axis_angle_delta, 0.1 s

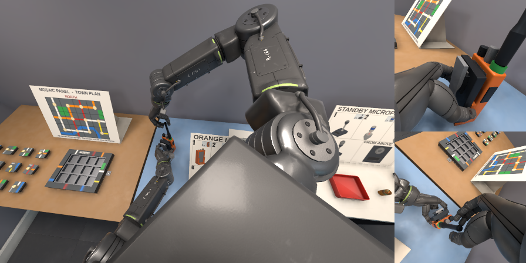R 448 -206 247, -28 -24 -93, 70 61 -37, 19, tips 13 23 104, 20 55 105, 5 55 105, -8 34 55, -18 32 50. L 458 -185 47, 28 -78 -56, -94 -34 0, 52, tips 14 -8 104, 21 -72 105, 6 -72 106, -9 -36 47, -18 -35 42. Base. Head -45 57. Camera 101 -51 737, 38 -39 -84, -71 -70 0

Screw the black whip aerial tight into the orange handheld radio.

right position: 0.0 0.0 0.0; rotation: 0.00 0.44 -0.90 0.2; gripper: 1.3; thumb: 0.0 0.4 0.0; index: 0.0 -0.4 0.0; middle: 0.0 -0.6 0.0; ring: 0.0 0.0 0.0; little: 0.0 0.0 0.0
left position: 0.0 0.0 -0.3; rotation: 0.44 0.90 -0.05 0.3; gripper: 3.7; thumb: -0.1 -3.7 -1.0; index: -0.2 2.0 -0.2; middle: 0.0 1.7 -0.4; ring: 0.0 0.1 0.0; little: 0.0 0.0 0.0
base: 0.0 0.0 0.0
head: 0.2 -0.1
